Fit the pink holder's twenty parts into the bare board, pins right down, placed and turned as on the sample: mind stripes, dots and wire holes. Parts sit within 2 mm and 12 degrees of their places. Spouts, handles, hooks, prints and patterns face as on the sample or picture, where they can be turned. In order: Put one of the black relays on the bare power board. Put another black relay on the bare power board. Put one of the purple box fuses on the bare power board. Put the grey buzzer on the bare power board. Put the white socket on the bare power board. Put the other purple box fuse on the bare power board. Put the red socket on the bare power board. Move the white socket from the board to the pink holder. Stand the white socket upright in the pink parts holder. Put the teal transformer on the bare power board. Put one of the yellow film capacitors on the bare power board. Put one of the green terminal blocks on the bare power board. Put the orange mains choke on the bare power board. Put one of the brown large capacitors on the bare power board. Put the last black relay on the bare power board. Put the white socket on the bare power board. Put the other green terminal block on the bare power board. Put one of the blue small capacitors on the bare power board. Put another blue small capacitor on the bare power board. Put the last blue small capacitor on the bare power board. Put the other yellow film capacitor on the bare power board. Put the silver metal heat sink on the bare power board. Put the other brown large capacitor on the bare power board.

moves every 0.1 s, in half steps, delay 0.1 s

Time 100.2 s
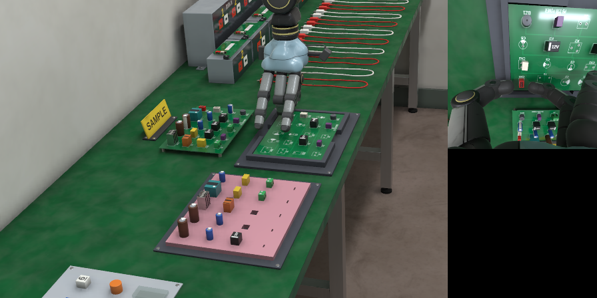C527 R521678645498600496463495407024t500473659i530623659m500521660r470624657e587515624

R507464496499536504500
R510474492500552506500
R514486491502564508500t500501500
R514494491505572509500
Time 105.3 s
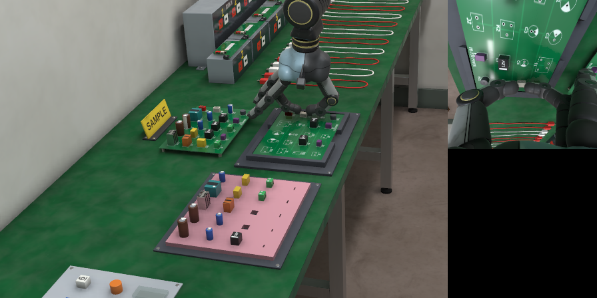C527 R529679641494598518403490523009t500481657i530613667m500514659r470612666e569507592

R498460486500498500500
R494464468500494500500
R490474442500488500500
R483486417500482500500
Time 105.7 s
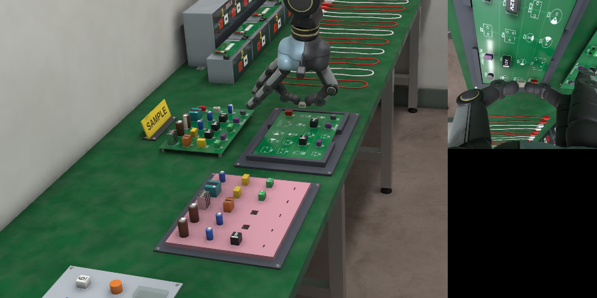C527 R528672635493598518402490519009t500481657i530613667m500514659r470610668e574502586

R482494399498478501500
R478498389498476501500
R478500387498476501500
R477502385498476501500
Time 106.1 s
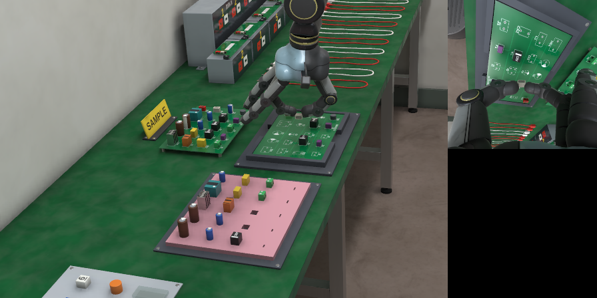C527 R524671615490598517401490504009t500481657i530613667m500514659r470609668e574499577

R480502387499478503500
R480500389498476501500
R478500387498476501500
R476500388498476501500
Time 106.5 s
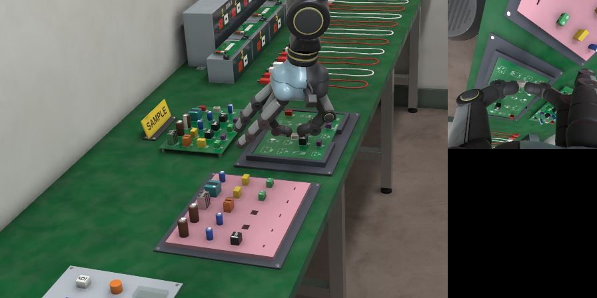C527 R519671588487598514402489485009t500481657i530613667m500514659r470609668e572497561

R477500385498476501500
R479498385496476501500
R480500387496476501500
R478500389498476501500
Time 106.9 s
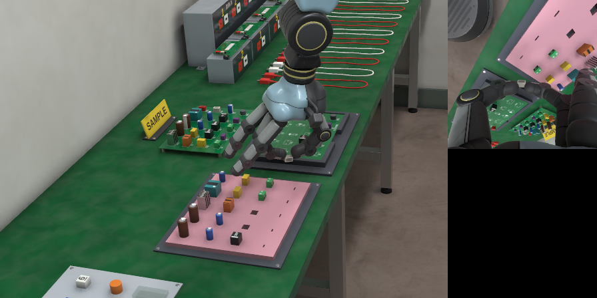C527 R514671564484598510406488468009t500481657i530613667m500514659r470609668e572497549

R478500387498476501500
R478502389498476501500
R479508397496478501500
R483518409498482501500
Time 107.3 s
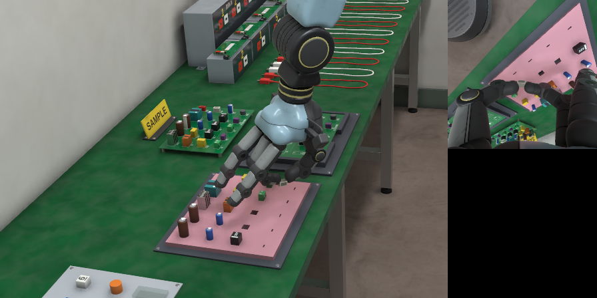C527 R510672541482598506413487453009t500481657i530613667m500514659r470609668e571498539

R486528433498486501500
R492534456498490501500
R496534482
R499528496
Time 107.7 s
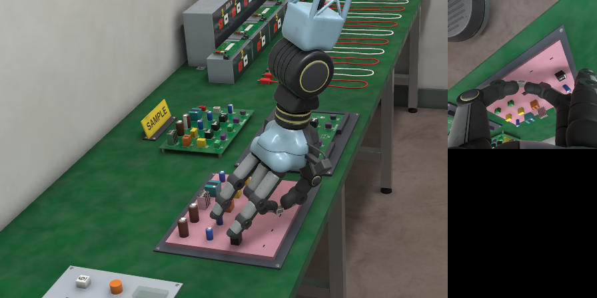C527 R508678531482598505416487447009t500481657i530613667m500514659r470609668e565503532

R500518500
R501508502
R501502502
hold
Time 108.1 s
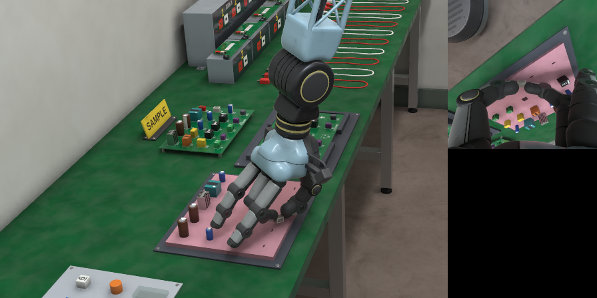C527 R508681531482598504416487447009t500481657i530613667m500514659r470609668e563505531

hold
R500500500
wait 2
R502500499
R506504498
R507506496
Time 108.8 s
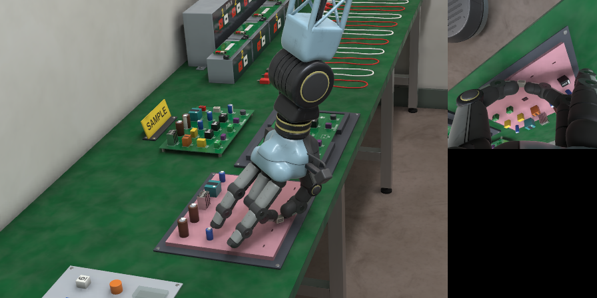C527 R508681531482598504416487447009t500481657i530613667m500514659r470609668e563505531

R507506496
R504504499
R502504499499500498500
R500506500
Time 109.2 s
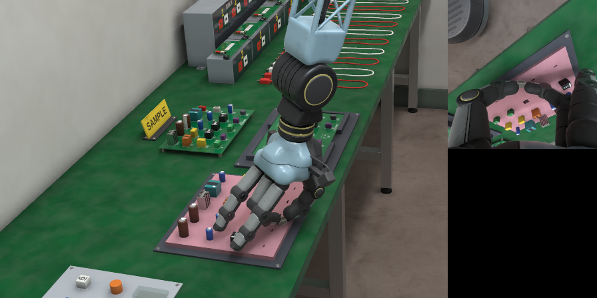C527 R509682530482598504416487447009t500481657i530613667m500514659r470609668e563506530

R500500500500500500500
hold
hold
hold
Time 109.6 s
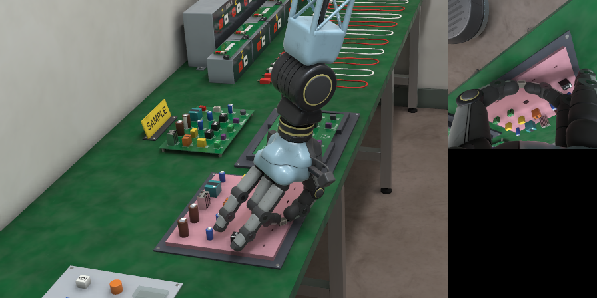C527 R509682530482598504416487447009t500481657i530613667m500514659r470609668e563505530

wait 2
Rt500501500i500503498
Ri500501499m500499500
Rt500499500i500501500m500501500
hold
Rt500498500m500502500
Rt500498500i500499501
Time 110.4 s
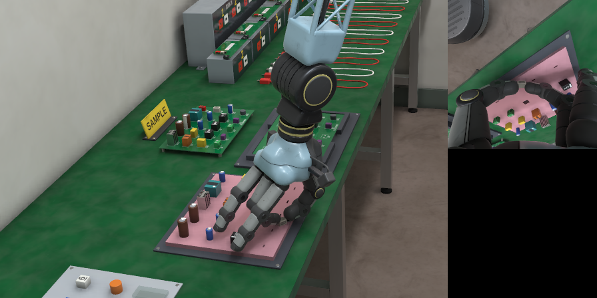C527 R509682530482598504416487447011t500481657i530613667m500515659r470609668e563506530

Rt500497500i500502499m500504500r500504497
Rt500497500i500507494m500505500r500509494
Rt500498501i500508493r500510493
Ri500508493m500503501r500509493
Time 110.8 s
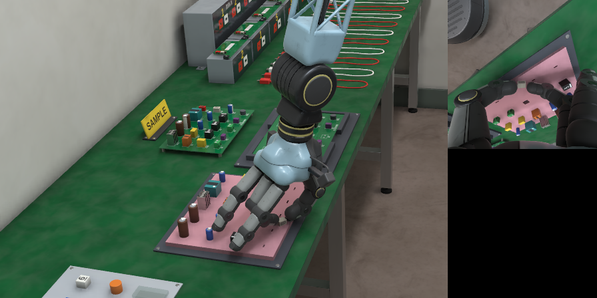C527 R509682530482598504416487447018t500478657i530616665m500520659r470617663e563506530

Ri500510492r500507495
Ri500508494r500505496
hold
Ri500502498
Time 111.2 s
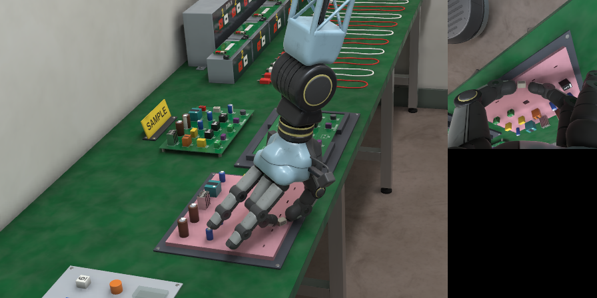C527 R509682530482598504416487447020t500477658i530623659m500521660r470624657e563506530

hold
Ri500502498
Ri500503497
R501498502t500499500m500501500
R501496502
R500490500
R500476500500502500500
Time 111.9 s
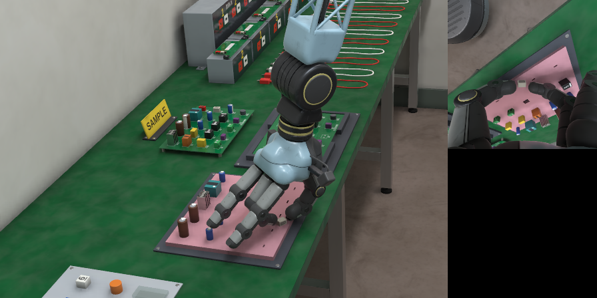C527 R509681530482598504416487447022t500477658i530622659m500522660r470624657e563505531

R500462500497504499500
R501450502494516496500
R499444503489530493500
R498446501482550491500
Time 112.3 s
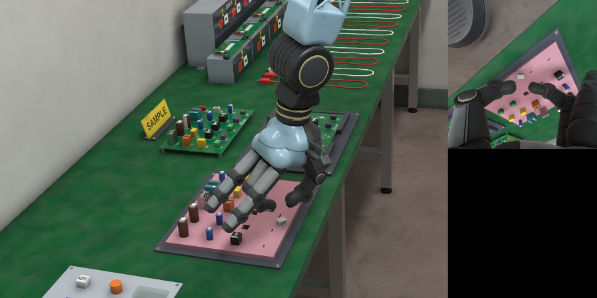C527 R509673530484599503412487454022t500476658i530622659m500522660r470624657e568501535

R499454503478564490500
R499470504472572492500
R501484504469576495500
R502496506470576499500
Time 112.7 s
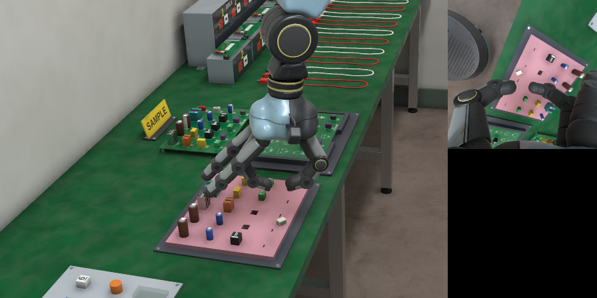C527 R509665530488599492401488501022t500476658i530622659m500522660r470624657e574496546

R501500504472572503500
R503502501475562506500
R503500503480552509500
R501500502482546510500
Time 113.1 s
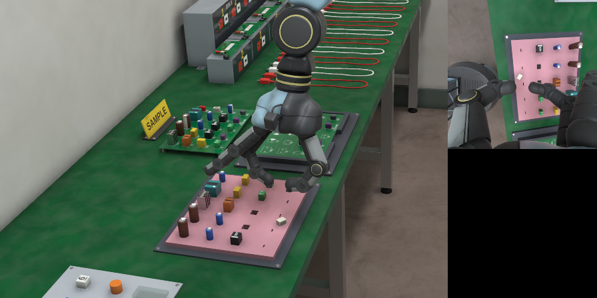C527 R509665531478596481416491554022t500476658i530622659m500522660r470624657e575495560

R502500499484542509500
R503502503486542509500
R503502501487540511500
R504502499487540513500e496514558
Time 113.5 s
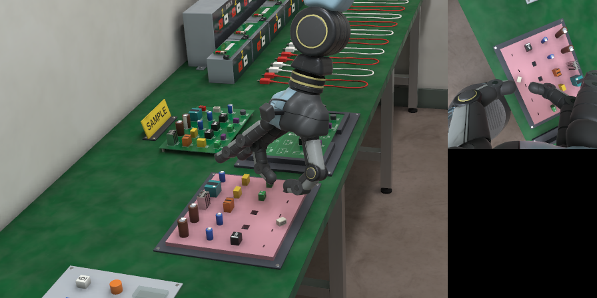C527 R509665531465592481437493578022t500476658i530622659m500522660r470624657e576497572

R502500499488548514500
R503500495488560521500e476526544
R503502497489566525500
R502504499491566524500
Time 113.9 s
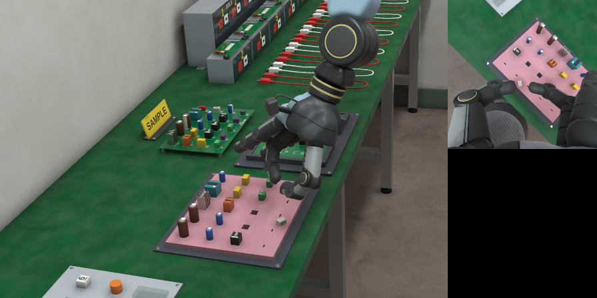C527 R509664531448585491475494597022t500476658i530622659m500522660r470624657e572501580

R498502494494550519500
R498502494499526511500
hold
hold
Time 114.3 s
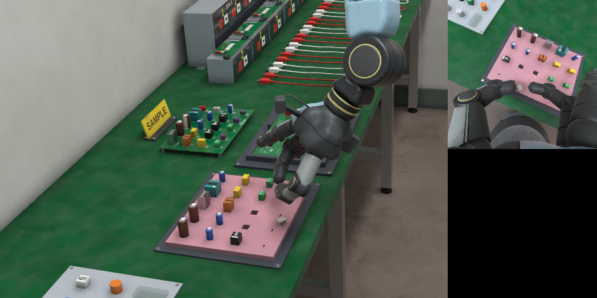C527 R509665531440580503499496600022t500476658i530622659m500522660r470624657e565505578

hold
R500500500500502500500
R500500500498508501500
R499500498499522503500
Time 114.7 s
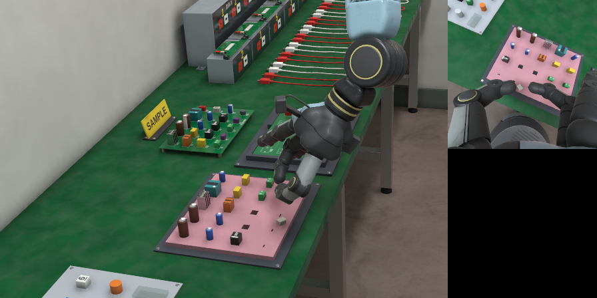C527 R509665531440580503500496600022t500476658i530622659m500522660r470624657e565505578

R499500498500536506500
R500502494502552514500
R501504496505562522500
R501508496508564525500
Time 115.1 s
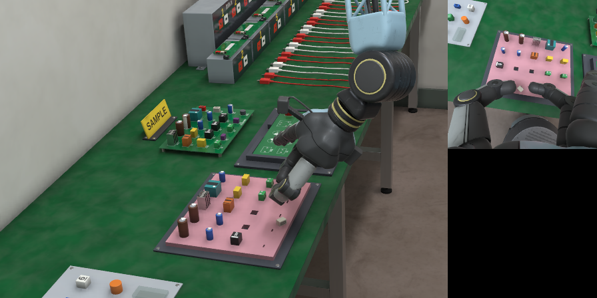C527 R509665531438574525535497594022t500476658i530622659m500522660r470624657e555511567

R500510494513562525500
R498518494514560525500
R498530494518560523500
R499542496520554521500
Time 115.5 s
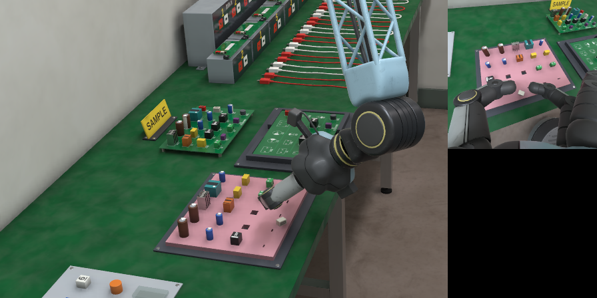C527 R509668531444560557571499570022t500476658i530622659m500522660r470624657e539527549

R499550496516544516500
R499550498512528511500
R500542500506514506500
R500530500
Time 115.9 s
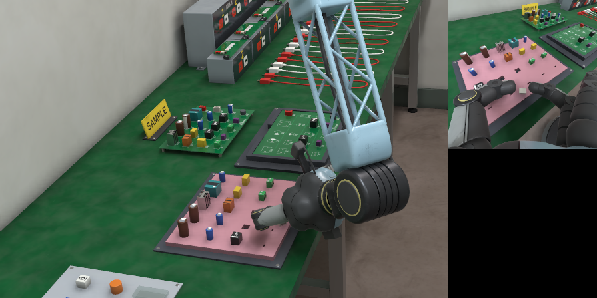C527 R509678530455550574585500552022t500476658i530622659m500522660r470624657e529543538

R500516500
R501506502500500500500
hold
R500500500
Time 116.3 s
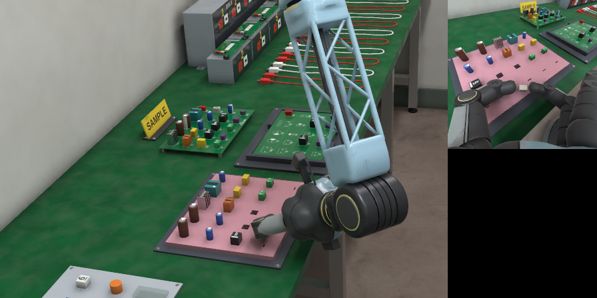C527 R509680531455550574585500552022t500476658i530622659m500522660r470624657e528546537

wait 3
R503502501
R503506503
R503508503
R503508501
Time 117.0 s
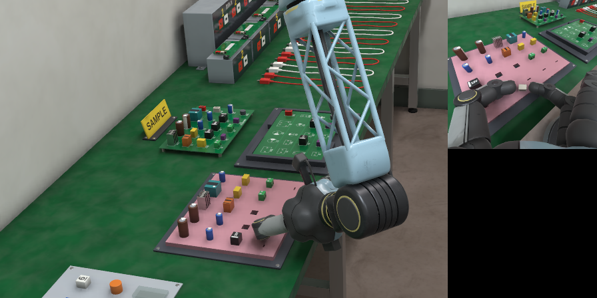C527 R509681531455550574585500552022t500476658i530622659m500522660r470624657e527546537

R503506501
hold
R500502500
R500500500
hold
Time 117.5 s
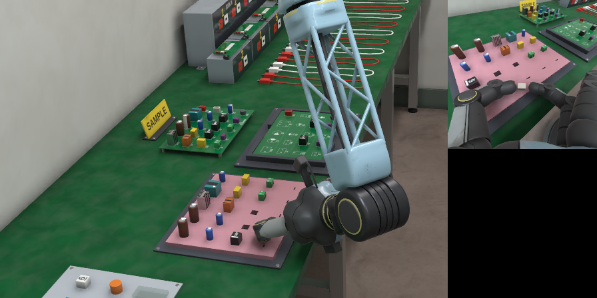C527 R510682531455550574585500552022t500476658i530622659m500522660r470624657e527547536

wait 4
Rt500503500i500503498m500497500
Rt500505500m500495500
Rm500495500
Rt500504500m500495500
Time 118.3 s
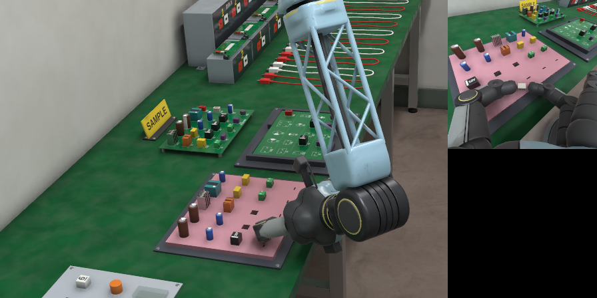C527 R510682531455550574585500552016t500479658i530624658m500519660r470624657e527547536

Rt500503500m500495500
Rt500499499i500499501m500498498r500499501
Rt500499499i500494505m500497498r500494505
Ri500493506m500498498r500493506
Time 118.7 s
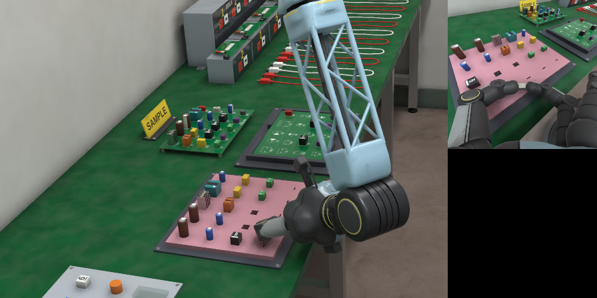C527 R510682531455550574585500552013t500480658i530624657m500516660r470624658e527547536

Rt500502499i500492506m500497499r500493506
Ri500493506r500494505
Ri500493505
R500498500r500498501
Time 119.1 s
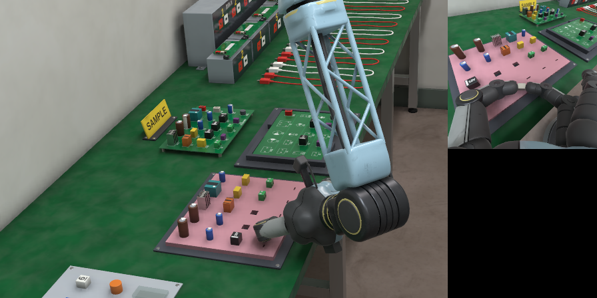C527 R510682531455550574585500552012t500480657i530615665m500516660r470616665e527547536

R500494500i500498501
R500484500i500499501
R501470502r500497502
R503454501498498501500
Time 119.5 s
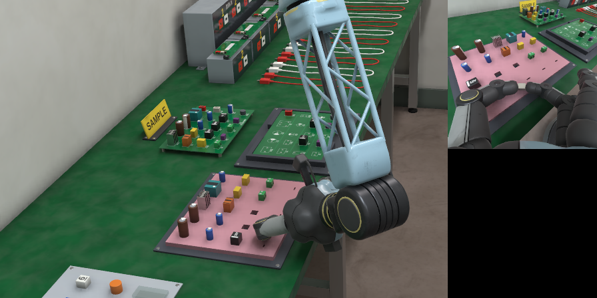C527 R510680531455550574585500552012t500480657i530612667m500516660r470614665e529544537

R501442504495498497500
R502438508489494493500
R502444514480490485500
R504454518474486479500
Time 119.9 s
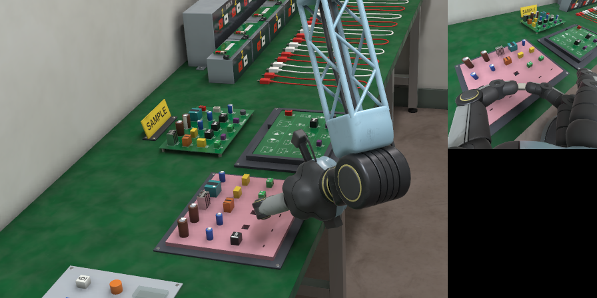C527 R510670531454554571584501554012t500480657i530611668m500516660r470611667e535533542

R503470522471484476500
R503484522471484476500e575424587
R502492520470484474500
R504494520470482472500
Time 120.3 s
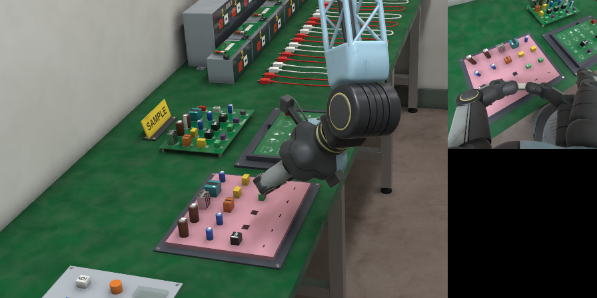C527 R511663535458575551577499564012t500480657i530611668m500516660r470611667e553513564

R503496522469482470500
R503498522471482469500
R501498521473482469500
R499500521475484468500
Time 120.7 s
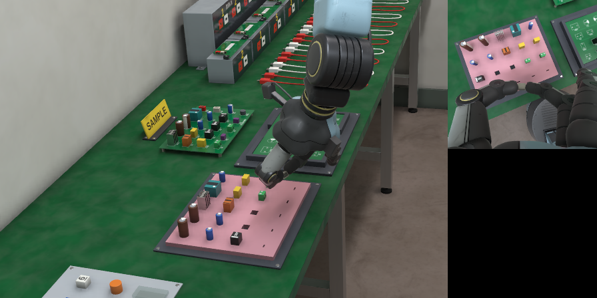C527 R512663539470591530567497574012t500480657i530611668m500516660r470611667e565507581

R499500521475484468500m500497499r500498501e524518598
R499500521474482466500
R499502523476482464500
R499504521477482463500
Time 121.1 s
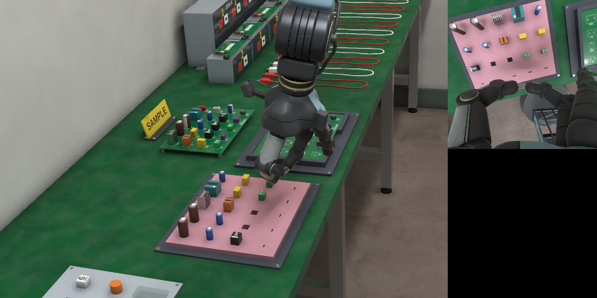C527 R512663543490599511557496582012t500480657i530611668m500516660r470609669e568513602

R500514519479482461500
R501522521478482459500
R501534521480482458500
R500546519483482461500
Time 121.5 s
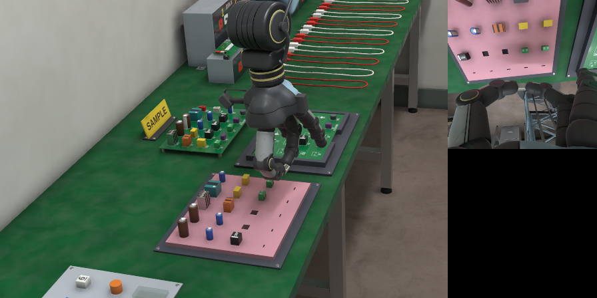C527 R513665547517598496544495589012t500480657i530611668m500516660r470609669e562532621

R500554513488486468500
R501556508493490479500
R502548506496494489500
R501538502
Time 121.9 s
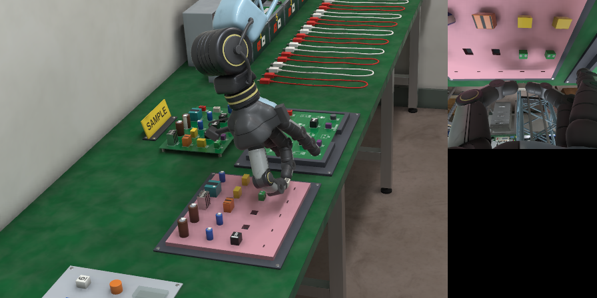C527 R513676549537592491535495594012t500480657i530611668m500516660r470609669e554549626

R500524500
R500512500
R500504500
hold
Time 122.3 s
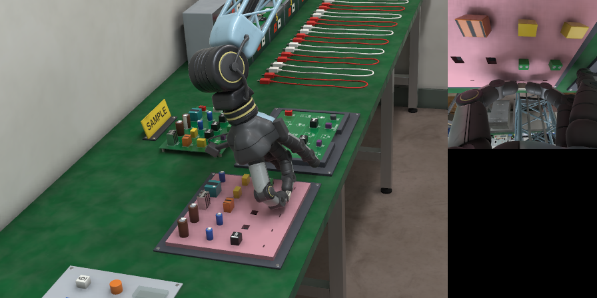C527 R513681550538592491534495594012t500480657i530611668m500516660r470609669e552552626

Ri500501499r500501499
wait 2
Ri500499500
R500498500
R500496500
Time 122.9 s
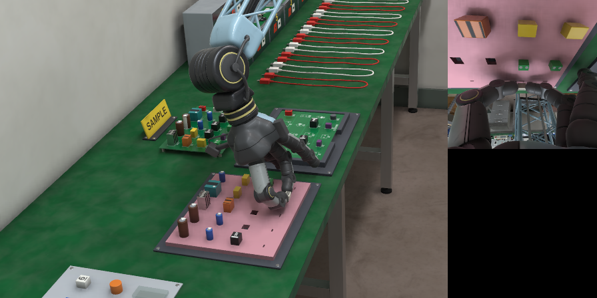C527 R513681549538592491534495594012t500480657i530610668m500516660r470610668e552552626

hold
hold
R501500502500502500500
R501500502499502503500
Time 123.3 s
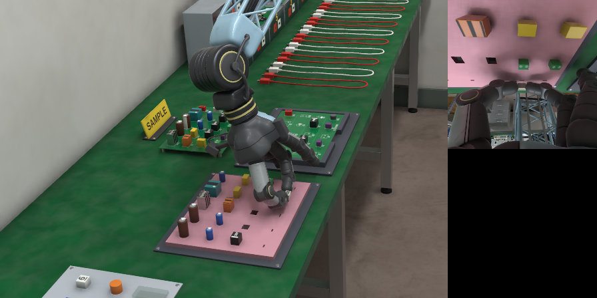C527 R513680550538592491535495594012t500480657i530610668m500516660r470610668e552551626

R501500502499502503500
R500500500499502503500
hold
R500502500
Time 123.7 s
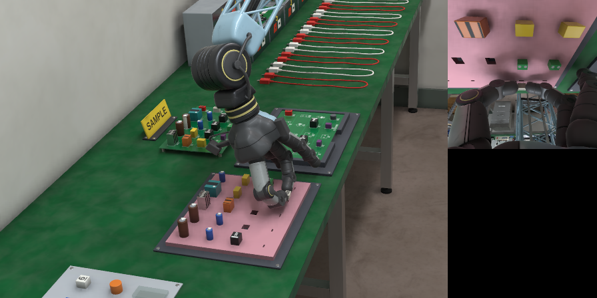C527 R513681550536593490536496593012t500480657i530610668m500516660r470610668e553551627

hold
R500504500
R500504500
R500504500
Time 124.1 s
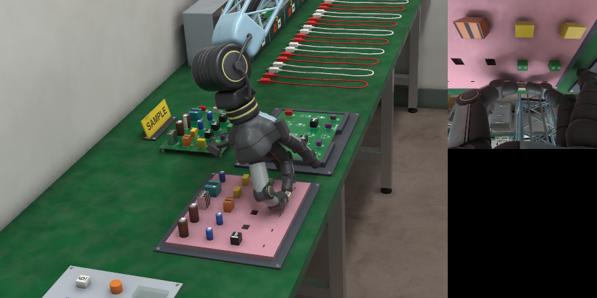C527 R513681550536593490536496593012t500480657i530610668m500516660r470610668e553551627

hold
R500502500
R500504500
hold
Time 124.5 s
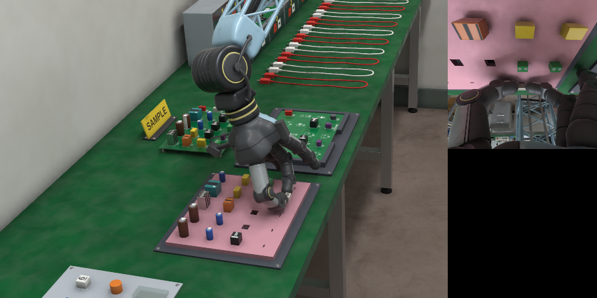C527 R513682550536593490536496593012t500480657i530610668m500516660r470610668e553552627

R500500500
hold
hold
hold
hold
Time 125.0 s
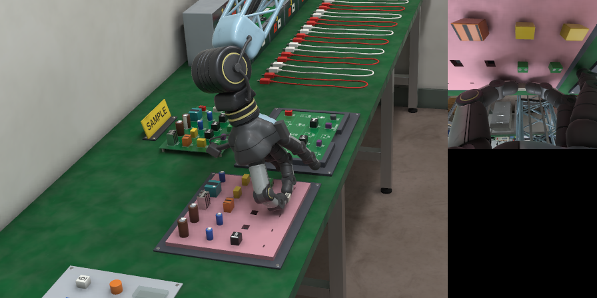C527 R513682550536593490536496593012t500480657i530610668m500516660r470610668e553552627

hold
hold
R500498500
R500496500
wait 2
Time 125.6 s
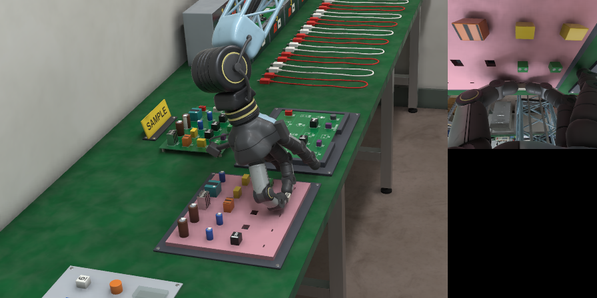C527 R513681550536593490536496593012t500480657i530610668m500516660r470610668e553552627

R502500499502500506500
R504498499504500511500
R506498498504500513500
R504498499506500513500
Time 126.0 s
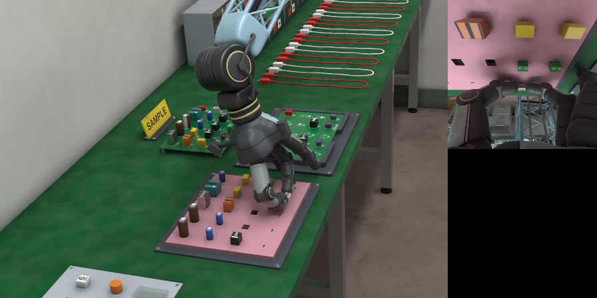C527 R513681550531595491536496593012t500480657i530610668m500516660r470610668e554548626

R504500499507500515500
R503498497507500515500
hold
hold
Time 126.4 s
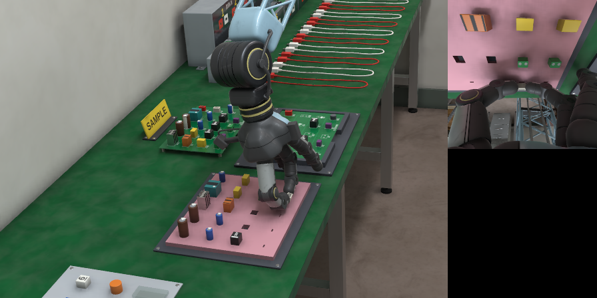C527 R514681549522597496537496593012t500480657i530610668m500516660r470610668e556542623

hold
hold
R500500500
R500502500
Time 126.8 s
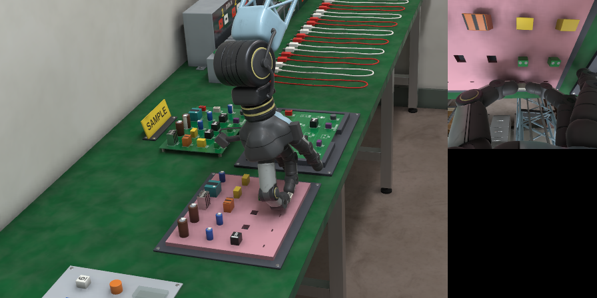C527 R513681549522597496537496593012t500480657i530610668m500516660r470610668e556542623

R500504500
hold
R500502500
R500502500
